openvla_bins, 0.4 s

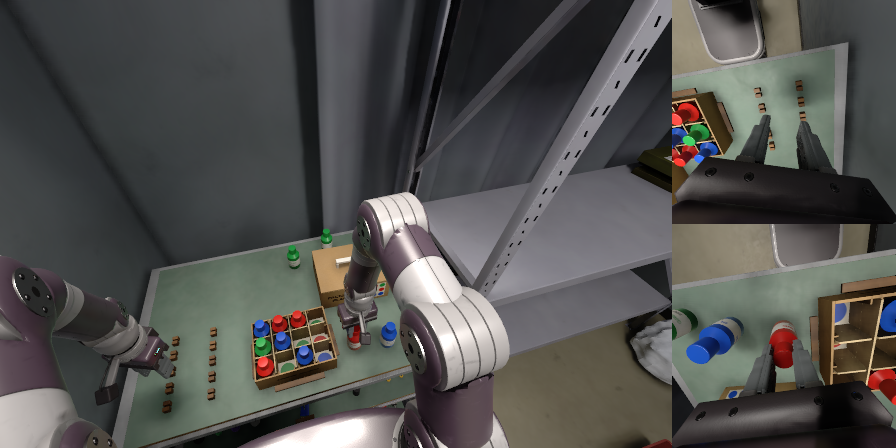R 55 300 810, 0 72 69, -95 21 -23, 26. L -403 328 643, 0 72 69, -100 -6 6, 38. Base. Camera 882, 0 -73 -69

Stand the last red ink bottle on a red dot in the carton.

127 122 122 128 128 128 57 128 128 128 128 128 128 103 128 128 128
